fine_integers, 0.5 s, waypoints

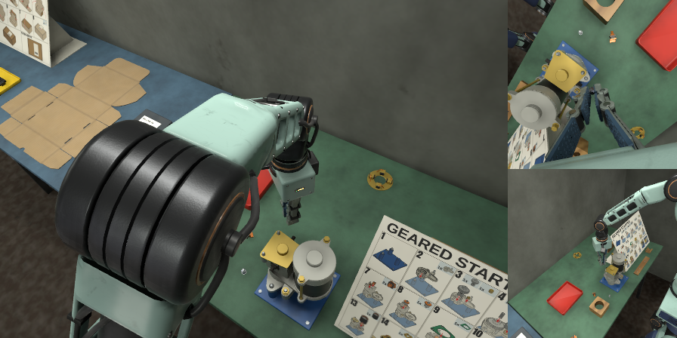R 489 63 1048, -1 0 -100, 58 81 -1, 9. Base. Camera 163 -159 1719, 45 42 -79, 58 -81 -10
48900,6310,104773,-9561,-29842,56,949,0,0,0

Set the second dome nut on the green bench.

53134,4936,95134,-16759,-26490,92,670,-6,8,0
